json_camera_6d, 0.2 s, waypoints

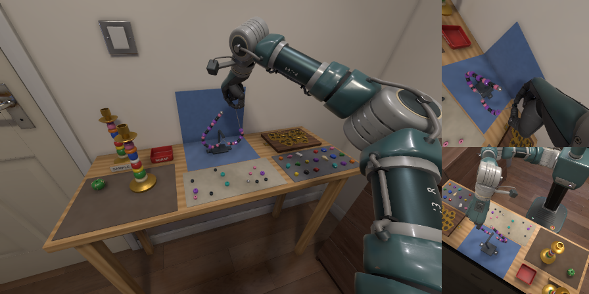R 53 -136 560, 28 76 59, -52 -40 76, 2, tips 17 34 107, 18 56 108, 7 45 64, -11 42 57, -22 41 52. Base. Head -18 33. Camera 401, 0 -83 -55
{"arm": {"position": [0.053, -0.136, 0.560], "rotation": [-0.810, 0.514, -0.283, -0.517, -0.399, 0.757], "gripper": 0.002, "thumb": [0.017, 0.034, 0.107], "index": [0.018, 0.056, 0.108], "middle": [0.007, 0.045, 0.064], "ring": [-0.011, 0.042, 0.057], "little": [-0.022, 0.041, 0.052]}, "base": [0.000, 0.000, 0.000], "head": [-0.308, 0.583]}

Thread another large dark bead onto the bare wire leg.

{"arm": {"position": [0.053, -0.135, 0.561], "rotation": [-0.812, 0.507, -0.289, -0.517, -0.398, 0.758], "gripper": 0.004, "thumb": [0.017, 0.032, 0.107], "index": [0.018, 0.058, 0.108], "middle": [0.007, 0.045, 0.064], "ring": [-0.011, 0.043, 0.057], "little": [-0.021, 0.041, 0.052]}, "base": [-0.001, 0.000, 0.001], "head": [-0.309, 0.583]}
